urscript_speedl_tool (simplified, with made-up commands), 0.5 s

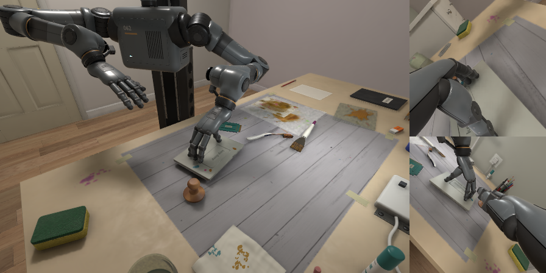R -256 287 593, 10 99 -9, 80 -13 -59, 28, tips 58 103 74, 33 142 96, 6 153 101, -22 144 97. L 6 403 525, -1 100 -5, 70 4 72, 96, tips 17 14 121, 29 -106 123, 6 -106 124, -18 -107 121. Camera 1187, 0 57 82, 100 0 0

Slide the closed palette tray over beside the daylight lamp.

right: speedl(in_tool([0.000, 0.001, 0.000, 0.00, 0.00, 0.00]), a=5)
right: rq_move(180)
right: set_thumb([0.000, 0.000, 0.000])
right: set_index([0.000, 0.000, 0.000])
right: set_middle([0.000, 0.000, 0.000])
right: set_ring([0.000, 0.000, 0.000])
left: speedl(in_tool([0.000, 0.001, -0.005, -0.01, 0.01, 0.00]), a=5)
left: rq_move(0)
left: set_thumb([0.000, 0.007, -0.004])
left: set_index([0.000, 0.000, 0.000])
left: set_middle([0.000, -0.004, 0.002])
left: set_ring([0.000, 0.000, 0.000])
